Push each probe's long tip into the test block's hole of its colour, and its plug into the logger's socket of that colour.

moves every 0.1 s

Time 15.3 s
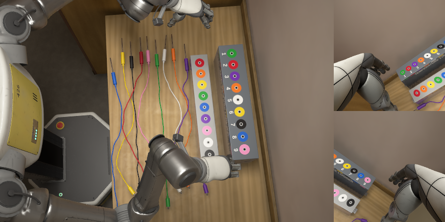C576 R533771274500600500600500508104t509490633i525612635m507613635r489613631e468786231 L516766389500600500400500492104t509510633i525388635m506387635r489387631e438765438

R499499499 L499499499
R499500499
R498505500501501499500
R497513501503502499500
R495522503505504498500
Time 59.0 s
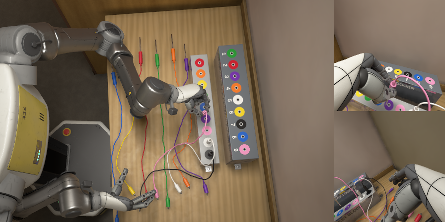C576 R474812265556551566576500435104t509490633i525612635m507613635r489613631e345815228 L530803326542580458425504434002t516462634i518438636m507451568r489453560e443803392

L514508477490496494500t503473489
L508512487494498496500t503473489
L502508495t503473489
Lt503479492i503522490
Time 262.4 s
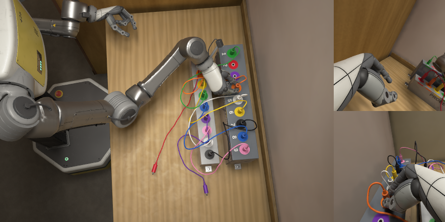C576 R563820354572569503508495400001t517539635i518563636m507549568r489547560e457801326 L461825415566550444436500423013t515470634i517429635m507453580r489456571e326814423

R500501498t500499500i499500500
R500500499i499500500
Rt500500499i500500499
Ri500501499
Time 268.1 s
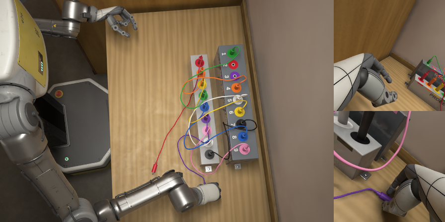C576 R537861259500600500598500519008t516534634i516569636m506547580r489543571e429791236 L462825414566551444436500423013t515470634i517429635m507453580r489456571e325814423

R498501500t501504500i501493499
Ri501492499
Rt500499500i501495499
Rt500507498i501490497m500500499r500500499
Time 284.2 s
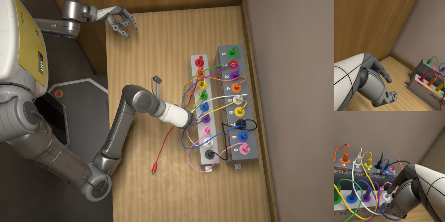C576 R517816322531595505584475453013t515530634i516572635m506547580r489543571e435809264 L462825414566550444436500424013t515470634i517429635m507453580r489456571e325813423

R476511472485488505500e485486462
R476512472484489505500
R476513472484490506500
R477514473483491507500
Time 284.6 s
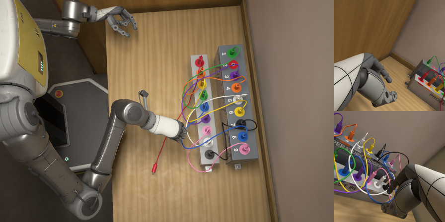C576 R506822308524596486593473475013t515530634i516572635m506547580r489543571e428803249 L462825414566550444436500424013t515470634i517429635m507453580r489456571e325814423

R477516474482492507500
R477517474482494507500e492486478
R478518474482495507500
R479520475481497508500
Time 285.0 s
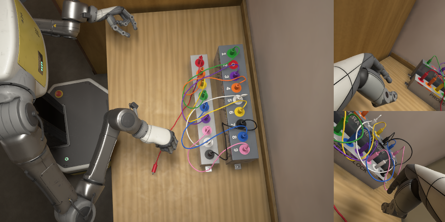C576 R498828297518592466597477489013t515530634i516572635m506547580r489543571e424798240 L462825414566551444436500424013t515470634i517429635m507453580r489456571e325814423

R479523476481498509500
R481525478482500510500
R483527480483502510500
R485530483483504511500e503506509
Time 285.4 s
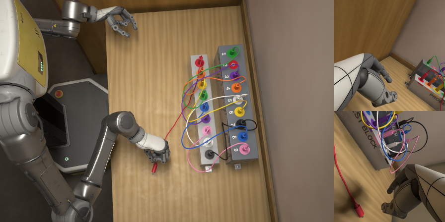C576 R489840286505581441599490494013t515530634i516572635m506547580r489543571e422797239 L462825414566551444436500424013t515470634i517429635m507453580r489456571e326814423

R488533486485505511500e506508512
R492531490489505509500
R495527495493504506500
R497515499
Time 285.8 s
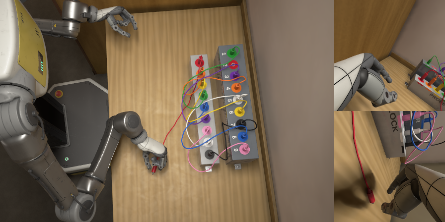C576 R486852282492571430599500488013t515530634i516572635m506547580r489543571e424801244 L462825414566551444436500423013t515470634i517429635m507453580r489456571e326814423

hold
R499499500500500500500
hold
R500501500
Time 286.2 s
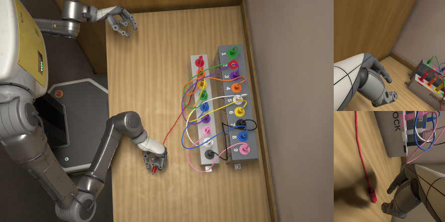C576 R486852281492571430599500488013t515530634i516572635m506547580r489543571e424802244 L462825414566551444436500423013t515470634i517429635m507453580r489456571e325814423

R499509501
R498518501
R498521501
R498518501
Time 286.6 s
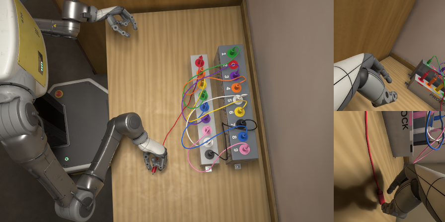C576 R486858282492571430599500488013t515530634i516572635m506547580r489543571e423803246 L462825414566551444436500423013t515470634i517429635m507453580r489456571e326814423

R498513501
R499508501
R499504501
hold
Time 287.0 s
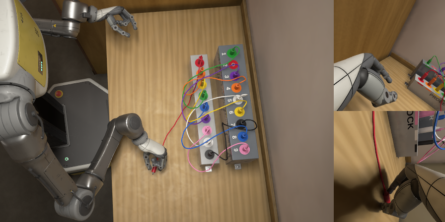C576 R486862282492570429599500488013t515530634i516571635m506547580r489543571e422804247 L462825414566551444436500424013t515470634i517429635m507453580r489456571e326814423

Rt500503500i501497500
Rt500508498i501493498m500500498r500500498
Rt501514496i502486496m500500496r500500497
Rt502525492i504476492r500500497
R499500500t503530487i505473488m500500497r500500497
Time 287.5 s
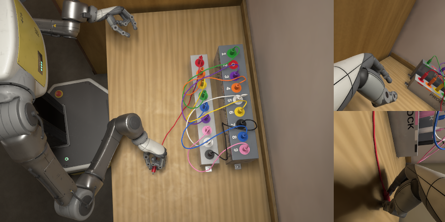C576 R486862282492570429599500488003t516535633i518562633m506547576r489543569e422804247 L462825414566550444436500424013t515470634i517429635m507453580r489456571e326814423

R500496500t503530487i504477489m500500497r500500497
R500492500t503531487i504476489m500500497r500500497e504496496
R500486500500500500500t502526489i503479490m500500497r500501497
R499481500t501518494i500485495m500500497r500501497
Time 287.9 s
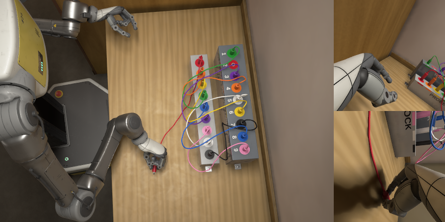C576 R486860282492571430599500488001t517538633i519562633m507547573r489544565e423803246 L462825414566551444436500423013t515470634i517429635m507453580r489456571e326814423

R499473503502499499500t501510497i500492497m500500497r500501497
R500467507504498497500t501510497m500500497r500501497
R502463514508496493500t501511497m500501497
R503462520511495490500t501515495i501488495r500501498e501493492
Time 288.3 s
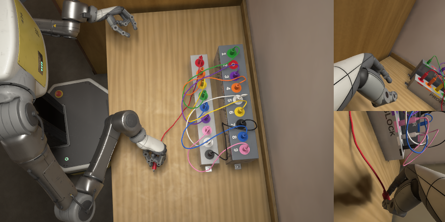C576 R487849284495574433600498490002t516537633i518563634m507547570r489545562e423801243 L462825414566551444436500424013t515470634i517429635m507453580r489456571e325814423

R505464526514496489500t502518493i502484494m500501499r500502499e502496496
R507467530516497490500t502521492i503481493m500501499e503500502
R509470533517499491500t503524490i504478491e504505508
R509473534517500491500t503527488i505475488e505508513
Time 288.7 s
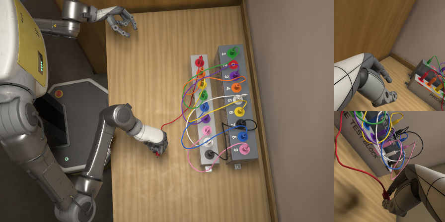C576 R490836295510586450599485494002t517537633i517563634m507548568r489547560e424801243 L462825414566551444436500424013t515470634i517429635m507453580r489456571e326814423

R511475535517502491500t503529487i505474487e506511518
R512477535517503492500t503528488i505474488e508513522
R513478536517505493500t502520493i503482493r500500499e510514526
R513480536517506493500t501512497i502489497
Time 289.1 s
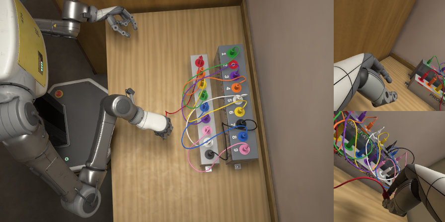C576 R496825312520594474596476484002t517538633i517563634m507549567r489547560e427806252 L462825414566551444436500423013t515470634i517429635m507453580r489456571e326814423

R515481537517507493500t501512496
R515483537516508494500t501514495i502486495
R517483537516510494500t501513496i502487495e515513541
R517484536515511494500t501516495i502484494r500500501
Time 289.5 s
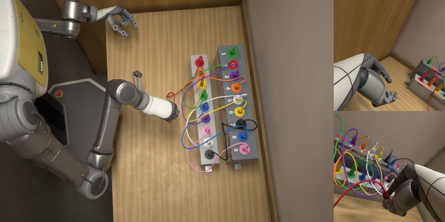C576 R503818328526596493591473467002t516537633i517563634m507549567r489547559e432812268 L462825414566551444436500423013t515470634i517429635m507453580r489456571e325813423

R519484536514511494500t502520493i504481492
R519485536514511495500t502523491i504478491
R520486536514512495500t503526489i505475488
R521487535513513494500t503529487i504472486
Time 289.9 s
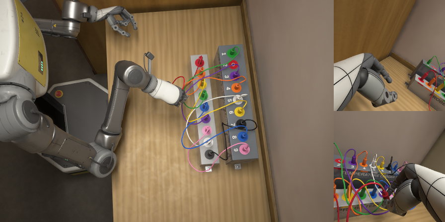C576 R511813344533594508582476447002t516538633i517563634m507549567r489547560e438815287 L462825415566551444436500423013t515470634i517429635m507453580r489456571e325813423

R523488534513514494500t504531486i506471485
R525489534512514494500t504530486
R526489533512514494500t504530486
R528490531511515493500t504530486
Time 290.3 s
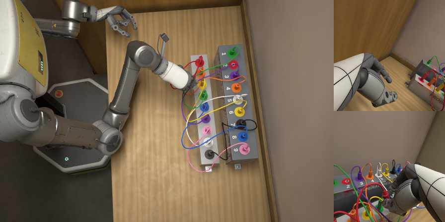C576 R522808358542589516567481429001t517538633i517563634m507549567r489547560e443814306 L462825415566551444436500423013t515470634i517429635m507453580r489456571e325813423

R529491530511515493500t503530486
R531493528511515494500t503530486
R534495526510515494500t503530486e518482536
R536498523509515493500t503530486e524478527
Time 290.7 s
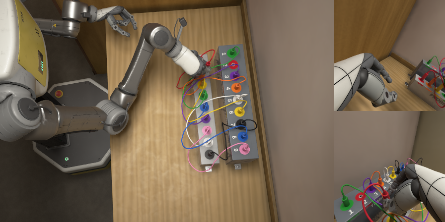C576 R534805369552584519551488415001t517538633i517563634m507549567r489547560e448808323 L462825415566551444436500423013t515470634i517429635m507453580r489456571e325813423

R538502519509516493500t503530486e529474519
R539507514509516493500t503530486e531471514
R538512509509515493500t503530486e529471511
R534516504508514493500t503530487e525474510
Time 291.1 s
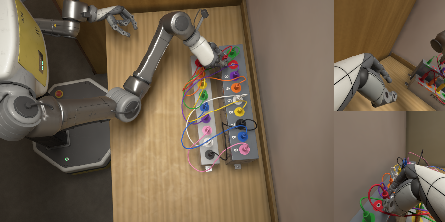C576 R552808378565575515527495404001t517538633i517563634m507549567r489547560e460797330 L462825415566551444436500423013t515470634i517429635m507453580r489456571e325813423

R527518500506510495500t503530487e517481509
R519517498503506497500t503530486e512486506
R509511497t503530486e507492502
R503504497501501500500t504533485i506470485e503497499
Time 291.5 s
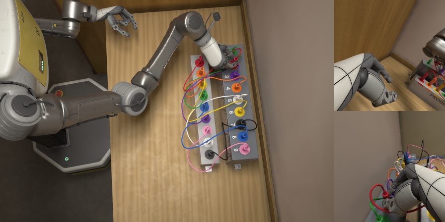C576 R561814378570571511517499401001t517538633i517563634m507549567r489547560e465790333 L462825415566550444436500423013t515470634i517429635m507453580r489456571e325813423

Rt503530487i505473487
R499499498t502522492i504480492r500500499
R499499498499500500500t501514496i502487496
R498502498497500498500t501515496
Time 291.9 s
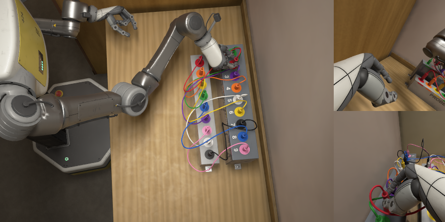C576 R561815378570571511516500401002t517538634i520563635m507549567r489547560e465791333 L462825415566550444436500423013t515470634i517429635m507453580r489456571e325813423

R498505498495499496500t501515495i500486495
R498507498496499497500t501516495i501485495r500500501
R499506498498500499500t502516495
R499505499t501516495
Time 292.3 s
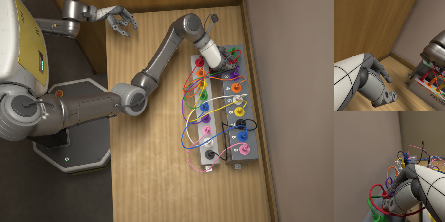C576 R561817377572569508517494402002t516538634i517563635m507549567r489547560e465791333 L462825415566550444436500423013t515470634i517429635m507453580r489456571e325813423

R499506499t502516495
R499509498t502520493i503481493
R500512498t502523491i504478491
R501514498t503526489i505475489
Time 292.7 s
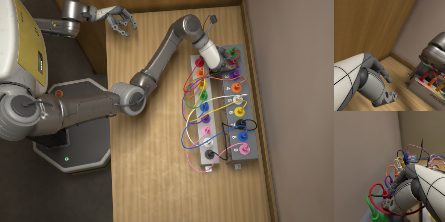C576 R561819377573568508517494402002t517538634i517563635m507549567r489547560e464792333 L461825415566550444436500424013t515470634i517429635m507453580r489456571e325813423

R502516498t503529488i505472487e502498500
R502513497t504532486i506469485
Rt504533485i507467484
Rt504533484
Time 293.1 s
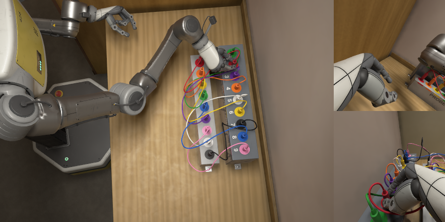C576 R561820378573568508517494402001t517539634i517563635m507549567r489547560e465791333 L461825415566550444436500423013t515470634i517429635m507453580r489456571e326813423

Rt504533484
Rt504533485
R502509497t503530486i506470485m500500501r500499500
R500503497t501516494i503483493m500501504r500498504
R500500497t499498499i500501499m500499509r500497508
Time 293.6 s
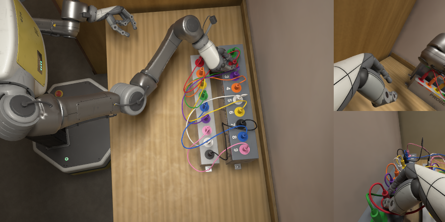C576 R561820378573568508517494402001t517539634i517564635m507549568r489546561e465791333 L461825415566550444436500423013t515470634i517429635m507453580r489456571e326814423

R500500497t498490500i499508500m500499507r500497510
Rt498490501i499509501m500499505
Rt499491501i499509501m500500502
R496495499t499497501i499506501m500500502
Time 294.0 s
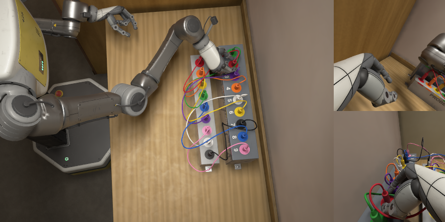C576 R561820377572569508517494402016t515528634i516573635m507548576r489543571e465791333 L462825415566550444436500424013t515470634i517429635m507453580r489456571e325814423

R493490499i500502500m500500502
R488483497t500501500i500499500m500500502
R482476496m500500502
R475469493i500498500m500500502
